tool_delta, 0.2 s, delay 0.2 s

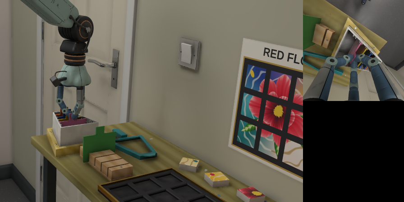R -199 395 1187, 0 100 1, -57 -1 82, 0, tips 0 -9 146, 5 4 145, -5 4 146. Camera 494, 2 27 96, 100 -8 0

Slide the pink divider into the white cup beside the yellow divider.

R500499500500500500502t500497500i503501500m498501500
